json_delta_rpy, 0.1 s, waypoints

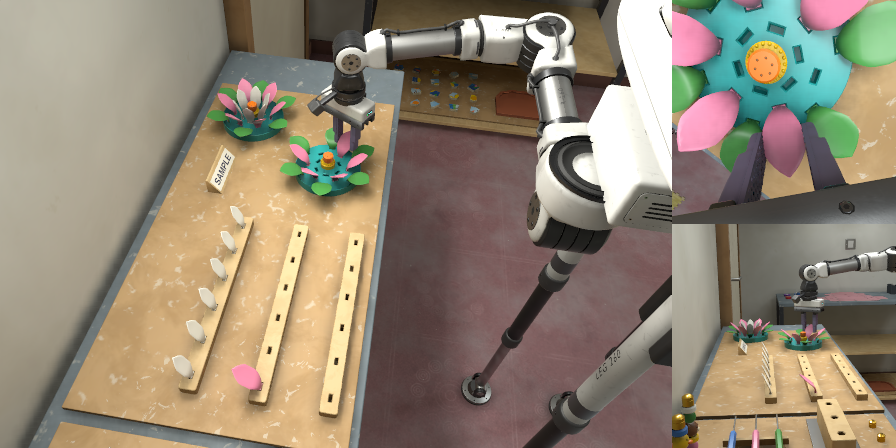R 625 -314 864, -2 -1 -100, 87 -49 -1, 33. Base. Camera 534 580 1652, 7 -63 -77, -99 -16 4

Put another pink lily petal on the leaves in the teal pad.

{"arm": {"position": {"x": -0.1, "y": 0.0, "z": 0.7}, "rotation": {"roll": 0.0, "pitch": 0.3, "yaw": -0.2}, "grip": 0.36}, "base": {"forward": 0.0, "left": -0.4, "turn_left": 0.0}}
